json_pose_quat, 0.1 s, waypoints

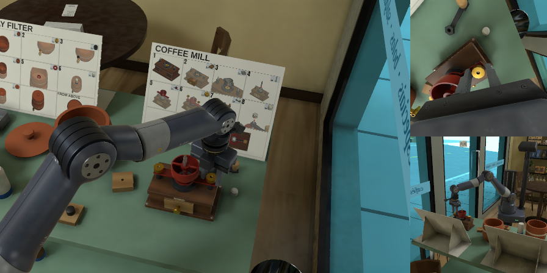R 396 -500 116, 0 1 -100, -60 -80 -1, 35. Base. Camera -310 -381 995, 70 -9 -71, -9 -100 4
{"arm": {"position": [0.396, -0.500, 0.116], "rotation": [0.003, -0.949, 0.316, 0.001], "gripper": 0.035}, "base": [0.000, 0.000, 0.000]}

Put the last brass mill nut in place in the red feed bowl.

{"arm": {"position": [0.396, -0.500, 0.117], "rotation": [0.003, -0.947, 0.320, 0.002], "gripper": 0.033}}
